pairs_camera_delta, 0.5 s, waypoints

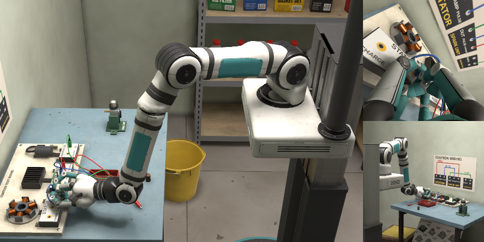R -395 220 1569, -96 8 26, 14 -66 74, 9, tips 0 -5 136, -16 5 114, 7 14 134, -7 16 136, 21 8 90. Base. Camera 1145, 1 -82 -57

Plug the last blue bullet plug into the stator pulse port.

position x=+4 y=+11 z=+12 rotation rx=+0.1 ry=+0.5 rz=-0.6 grip=-9 thumb thumb_x=+0 thumb_y=+17 thumb_z=-16 index index_x=-6 index_y=+2 index_z=-11 middle middle_x=-4 middle_y=-12 middle_z=-8 ring ring_x=+5 ring_y=-13 ring_z=-10 little little_x=+0 little_y=-1 little_z=+5 | base forward=+0 left=+0 turn_left=+0.0
